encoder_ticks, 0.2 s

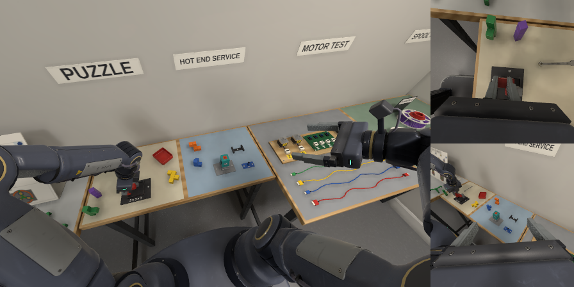R joints 53 -30 -11 114 43 88 68, 258 -341 345, 71 47 -52, 61 -79 12, 110. L joints -11 29 -3 114 128 -58 135, 410 260 66, 0 41 -91, 100 -1 0, 18. Torso joints 500. Base. Camera 46 -21 670, 63 -18 -76, -27 -96 0
2650,1709,1919,3350,2540,3052,2818,110,1928,2381,2015,3346,3499,1390,3585,18,500,0,0,2048

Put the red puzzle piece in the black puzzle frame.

2650,1709,1919,3350,2540,3052,2818,110,1928,2390,2013,3348,3493,1400,3594,9,500,0,0,2048
